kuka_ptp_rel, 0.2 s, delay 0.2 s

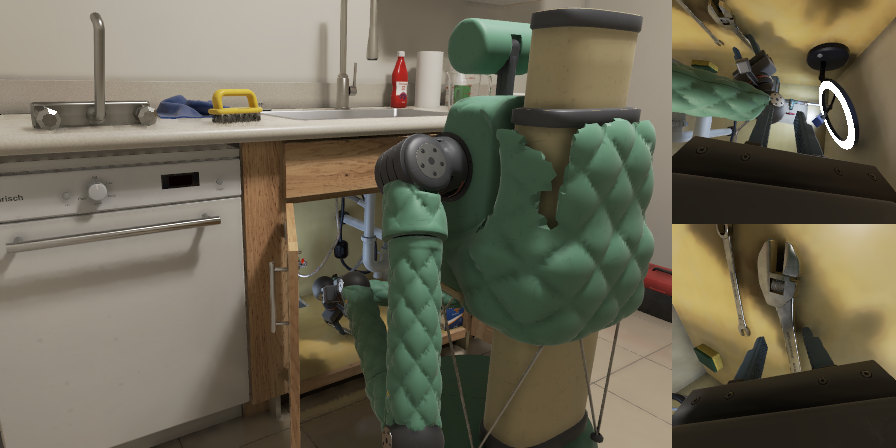R joints 24 4 -54 79 -3 -111 30, 655 27 31, 8 -50 -86, -26 82 -51, 50. L joints -27 16 -12 138 -3 -51 8, 495 188 239, 83 -14 -55, 22 97 7, 30. Torso joints 283. Base. Camera -735 932 906, 82 -50 -28, -52 -85 1

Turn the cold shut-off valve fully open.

R: PTP_REL {A1 0.16, A2 -0.29, A3 0.25, A4 1.13, A5 0.16, A6 -1.15, A7 -0.20}
